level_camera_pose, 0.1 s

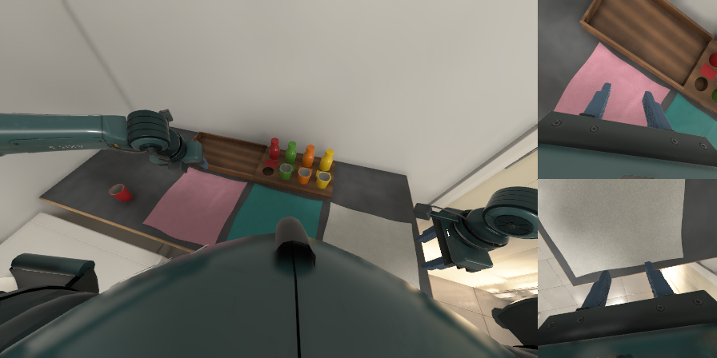R 383 452 132, 2 100 1, 29 -2 96, 56. L -220 391 361, -1 90 44, 100 -1 4, 52. Base. Head 6 52. Camera 528, 0 78 62, 100 0 0
R596613283502600501529498596056 L445598340499590544600499504052 B500500500 E500500

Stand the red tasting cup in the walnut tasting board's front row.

L433598339496590543600500510052
